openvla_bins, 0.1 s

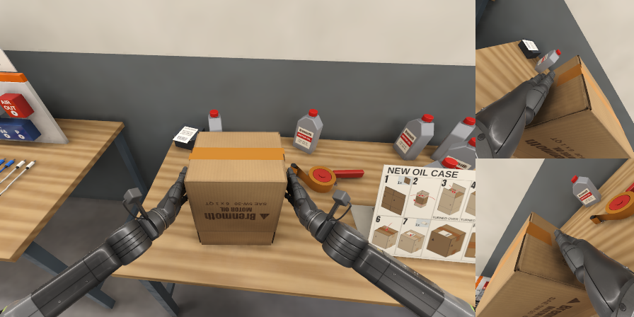R 85 87 608, -93 -18 33, 38 -43 82, 27, tips 56 104 74, 26 141 101, 4 150 106, -18 145 97, -40 123 85. L -87 85 609, 93 -17 32, 37 44 -82, 29, tips 55 -104 74, 27 -143 97, 4 -153 102, -17 -145 97, -40 -123 85. Base. Head 0 43. Camera 1483, 0 -73 -69

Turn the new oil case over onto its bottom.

123 127 128 128 128 128 71 128 128 128 128 128 128 128 128 128 128 128 128 128 128 128 133 128 127 128 128 128 77 128 128 128 128 128 128 128 128 128 128 128 128 128 128 128 128 128 128 128 128
